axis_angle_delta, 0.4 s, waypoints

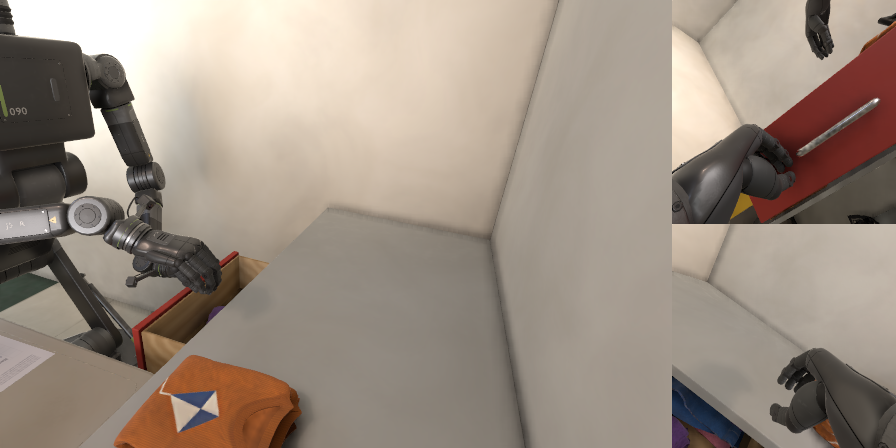R 641 -101 893, 39 20 -90, 88 20 43, 28, tips 15 25 124, 21 68 125, 4 68 125, -12 69 121, -28 71 109. L 456 122 692, 85 7 -53, -53 -4 -85, 6, tips 15 -36 125, 21 -57 126, 4 -57 126, -13 -58 122, -27 -60 109. Base. Camera 1074 -576 1304, -32 86 -40, 92 38 9

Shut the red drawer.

right position: 0.0 0.0 0.0; gripper: 2.8; thumb: 0.0 0.0 0.0; index: 0.0 0.0 0.0; middle: 0.0 0.0 0.0; ring: 0.0 0.0 0.0; little: 0.0 0.0 0.0
left position: 5.2 0.4 0.0; rotation: 0.03 0.95 0.32 0.1; gripper: 0.8; thumb: 0.0 0.1 0.0; index: 0.1 -0.3 0.0; middle: 0.0 -0.2 0.1; ring: 0.0 0.0 0.0; little: 0.0 0.0 0.0
base: 0.0 0.0 0.0
